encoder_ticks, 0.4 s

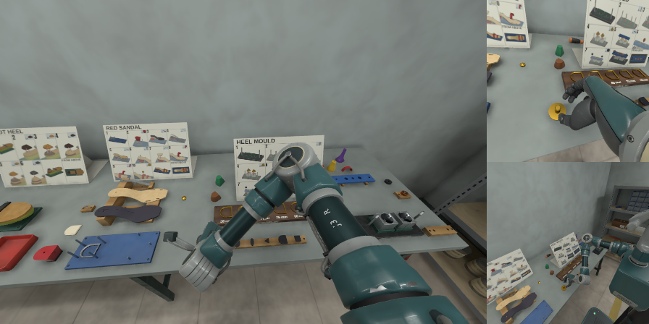R joints 87 1 -126 118 -149 89 -7, 408 117 73, 23 39 -89, 87 -50 1, 31, tips 15 24 125, 24 70 126, 6 70 125, -10 40 66, -21 39 60. Torso joints 737. Base. Camera 138 -7 666, 75 -5 -66, -7 -100 0
3034,2060,610,3385,358,3060,1965,31,15,24,125,24,70,126,6,70,125,-10,40,66,-21,39,60,737,0,0,2048

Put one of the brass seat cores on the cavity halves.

3004,2048,593,3330,340,3027,1958,31,15,24,125,24,70,125,6,70,125,-10,40,67,-21,39,60,737,0,0,2048
